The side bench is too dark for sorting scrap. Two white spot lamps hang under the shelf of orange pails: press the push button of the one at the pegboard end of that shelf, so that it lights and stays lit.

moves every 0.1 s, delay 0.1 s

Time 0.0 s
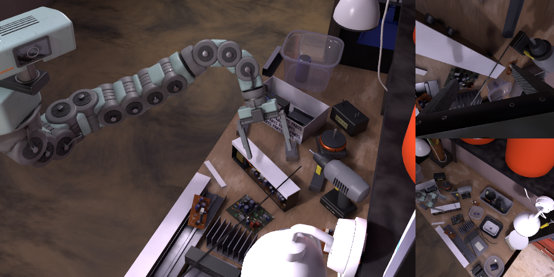C546 R550761488527581448594466496110e477715522

hold
R500496496499502498500e498499501
R499491489498506494500
R498484480497510489500
R498478471496514485500
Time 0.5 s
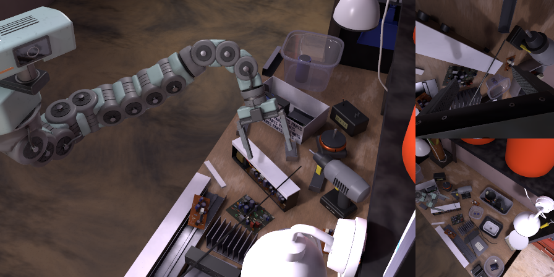C546 R550758485529578445591460491110e476716522

R497472465497518482500
R496470461498520481500
R494469458499520481500
R494468457501520480500
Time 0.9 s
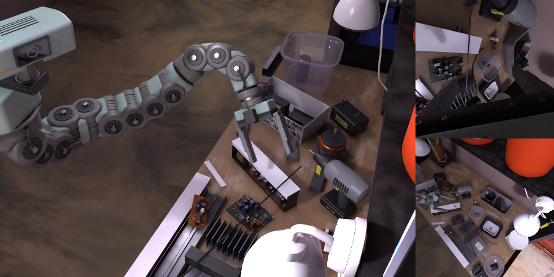C546 R548747470533568435573438471110e476723519

R493469458503520480500
R492471458504520481500
R492471458504520480500
R492471458505519480500
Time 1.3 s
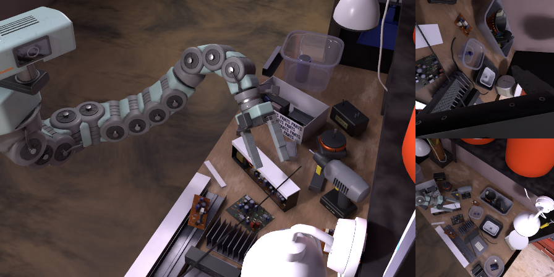C546 R545734452531562428540423451110e478722512

R491472458507518480500
R490472458508518480500
R489473458508518480500e488462487
R489473458508517480500
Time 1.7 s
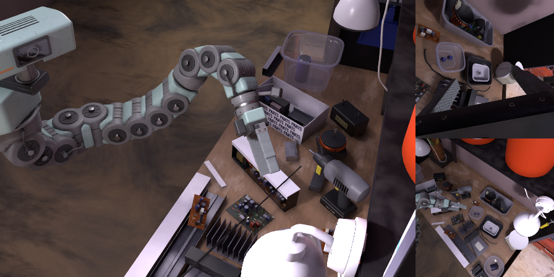C546 R541721434530560426501422437110e481716502

R488481460510516480500
R488475455508517479500
R488474459509516479500
R488474458509516478500
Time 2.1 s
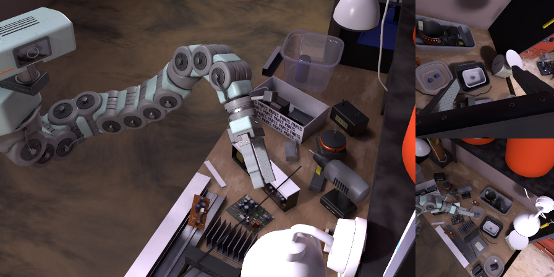C546 R535711417530561427463436432110e478703493

R487474457508516478500
R487475458508515479500
R486475458508515478500
R486474457508515478500
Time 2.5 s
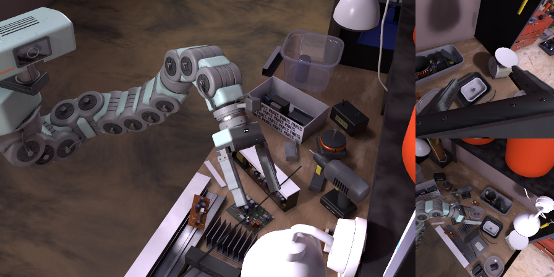C546 R530700399532560427431462438110e478695481

R486475458508515478500
R487475458507515478500
R486474458506515477500
R486473458505514477500
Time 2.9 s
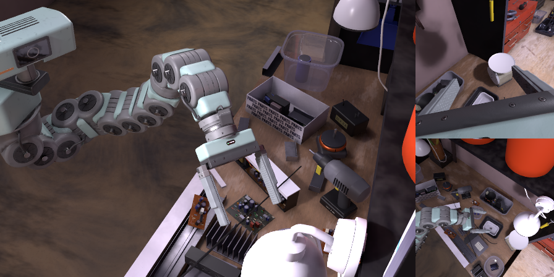C546 R524689381535558426412495454110e477687468

R486475460504513478500
R488477462503512479500
R490480470502510482500
R492485478501507487500
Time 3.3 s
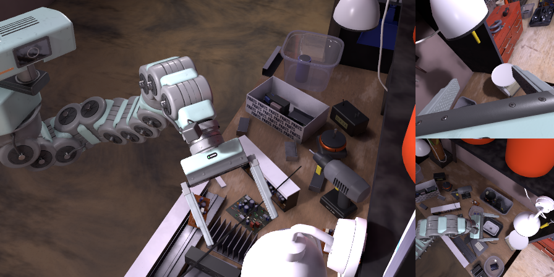C546 R518678364538550422408526472110e475684455

R495492487501504492500
R498497494
Re510514481
hold
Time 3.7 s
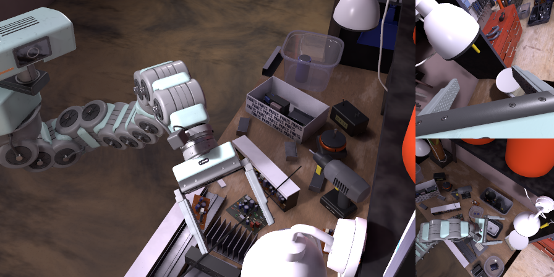C546 R516675360539548421410536477110e474683449

hold
R501501501500500500500
hold
R500499500
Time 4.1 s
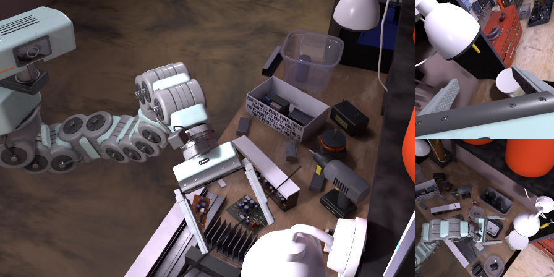C546 R516675359539547421409536477110e477687445

R500496500
R500491500e501490499
R500486500e500485500
R500481500e500481500
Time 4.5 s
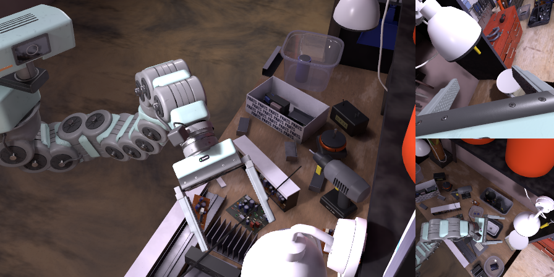C546 R516672359539547421409536477110e477685445

R500477500e500477500
R501471500e501471500
R501470501e500468501
R500475500e500474501
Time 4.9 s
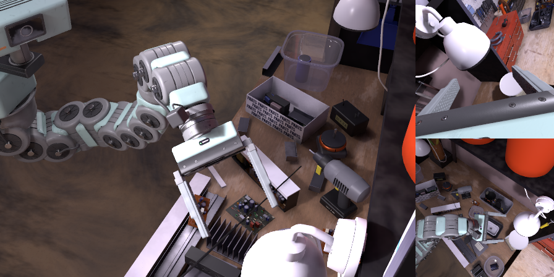C546 R516662359538547421409536477110e477675445

R500477501e500475501
R500477500e500478500
R500477500e500477500
R500478500e500478500
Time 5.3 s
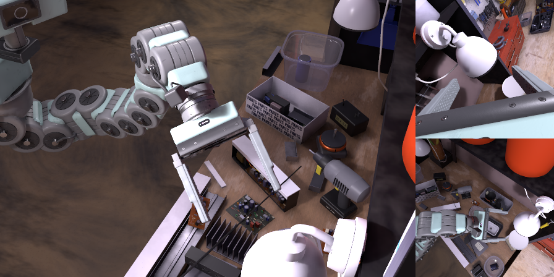C546 R516652359539547421409536477110e477664445

R500477500e500476500
R500478500e500477500
R500477500e500477500
R500477500e500477500
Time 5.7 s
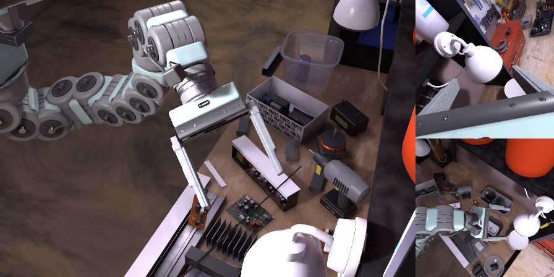C546 R516642359539547421409536477110e477654446

R500477500e500476500
R500479500e500478500
R500481500e501481498
R499482500e500482499
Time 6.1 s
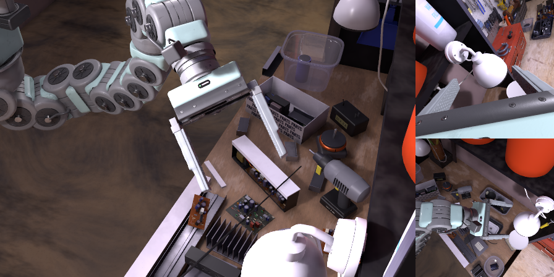C546 R516632359539547421409536477110e477645446

R500484500e500484500
R501488500e501488499
R500494500
hold
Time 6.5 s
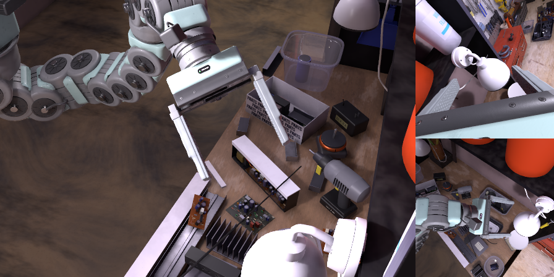C546 R516626359539547421410536477110e477638445

hold
hold
hold
R499502491501499500500
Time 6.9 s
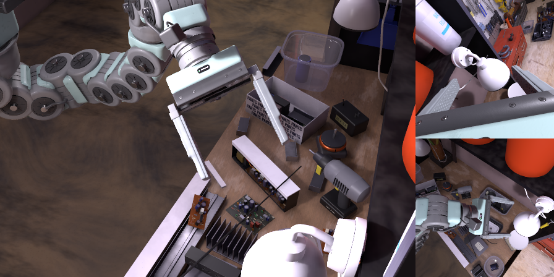C546 R516627359539547421409536477110e477638445

R498505481502498500500
R499510472503497500500
R503514467504496500500e493504461
R507517465504495500500
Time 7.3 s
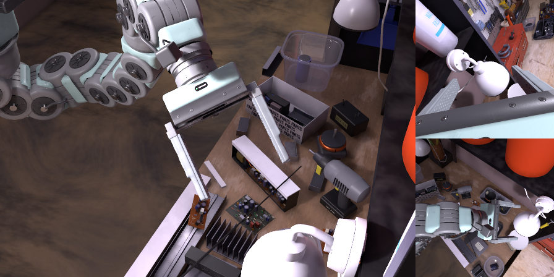C546 R516630351541550423410536475110e475637439

R511519465504495500500e493507459
R514519472504496500500e497509461
R512517475503497500500e496508467
R512514482e499508475
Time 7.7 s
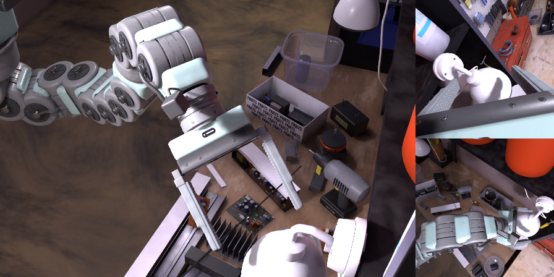C546 R520637337545554428411537473110e472640422

R508512485
R508507489
R506508491e500505492
R506505492e501505489
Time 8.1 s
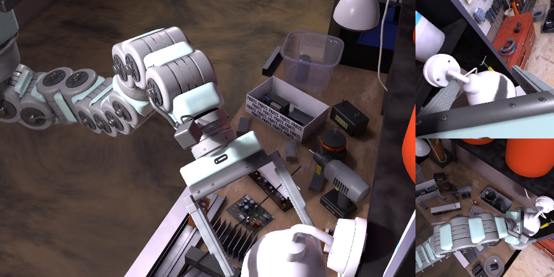C546 R524642331546555430412538472110e472643415

R505505493e500505490
R506502496e501503494
R506502497500499500500e501500494
R505497498
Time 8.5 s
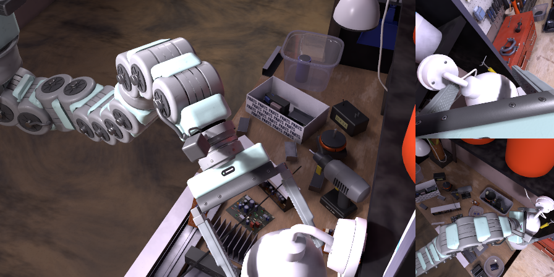C546 R526644329546555430412538472110e473645411

R504499499
hold
R503500500
hold
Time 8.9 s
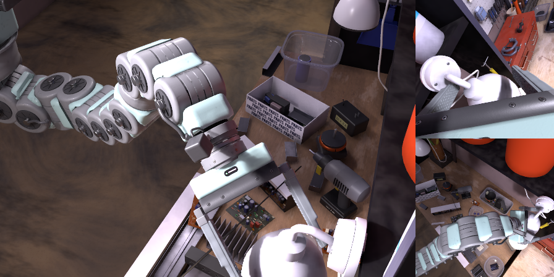C546 R527643328546554430412538471109e473644410

hold
R497499502
R491498506
R489493512
R487489519
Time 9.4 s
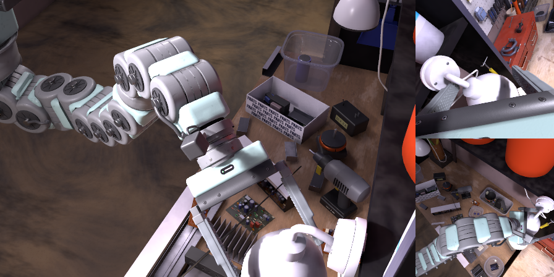C546 R526643328546554430412538471110e472645410

R484482528499502500500
R482478537498503500500
R483477545497504500500
R485480548497505501500
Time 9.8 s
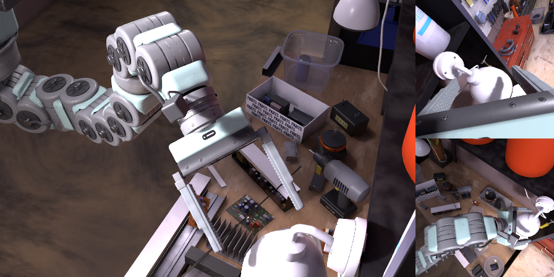C546 R519636340546552428412538472110e472644417

R489484550497505501500
R491487550497505500500
R494490544498504500500e502489567
R497494534498503501500
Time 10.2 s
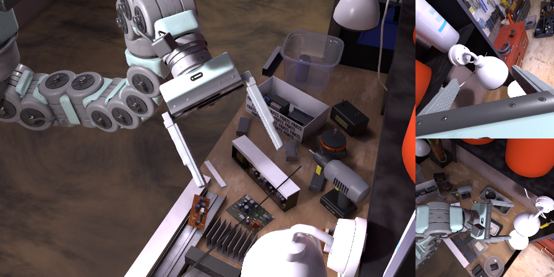C546 R514628361541548423410537475110e478643437

R497499523
R499500511
hold
hold
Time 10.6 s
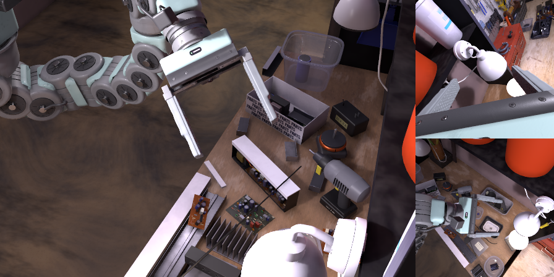C546 R513626370539547421410536477110e478641451

hold
hold
hold
hold
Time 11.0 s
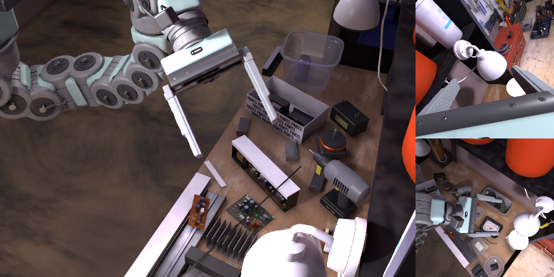C546 R514627370539547421410536477110e478641452

hold
hold
hold
hold
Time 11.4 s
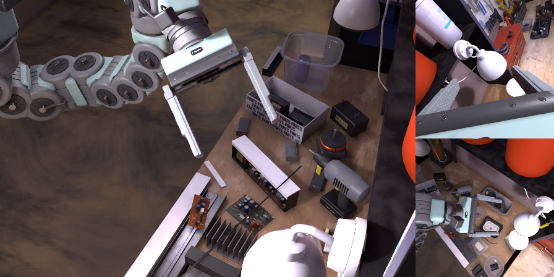C546 R513627370539547421410536477110e478641452

done
